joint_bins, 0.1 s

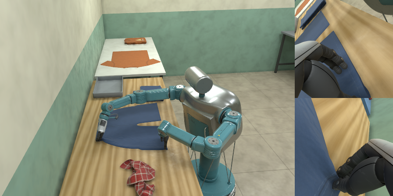R joints 104 35 -77 46 98 -52 -58, 794 -311 18, 34 -17 -92, 57 82 6, 0, tips 15 37 125, 22 51 126, 6 51 126. L joints 107 24 -84 97 117 -71 -51, 471 -3 28, 0 0 -100, 50 87 0, 60, tips 15 -9 125, 21 -84 125, 4 -84 125. Torso joints 110. Base. Camera 1256 982 1018, -49 -74 -46, -82 57 -2

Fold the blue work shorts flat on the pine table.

128 128 128 128 128 128 128 0 128 128 128 128 128 128 128 128 128 128 127 128 128 128 128 129 160 128 128 128 128 128 128 128 128 128 128 128 128 128
